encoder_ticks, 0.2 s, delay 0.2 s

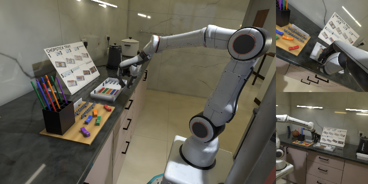R joints 28 -14 119 17 51 -64, 525 -137 953, 6 0 -100, 99 10 6, 13, tips 21 49 177, 34 83 178, 9 84 178, -14 57 94, -31 56 85. Torso joints 331. Base. Camera 162 647 1309, 31 -85 -42, -92 -37 9
2368,1893,3397,2245,2629,1320,13,21,49,177,34,83,178,9,84,178,-14,57,94,-31,56,85,331,0,0,2048

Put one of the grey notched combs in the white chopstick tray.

2170,1903,3419,2210,2488,1534,13,21,49,177,33,83,178,9,84,178,-14,57,94,-30,56,85,331,0,0,2048
